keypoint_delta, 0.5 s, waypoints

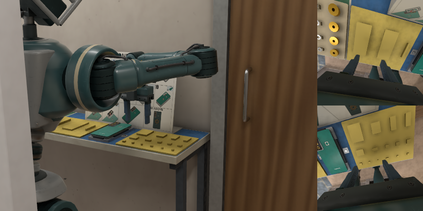R -79 432 1491, 0 100 1, 87 0 -49, 70. L -408 442 1685, 0 100 0, 87 0 -49, 60. Base. Camera 527, 0 25 97, 100 1 0

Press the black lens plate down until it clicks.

R502500499500500498500500498 L499500500502500500502500500 B500500500
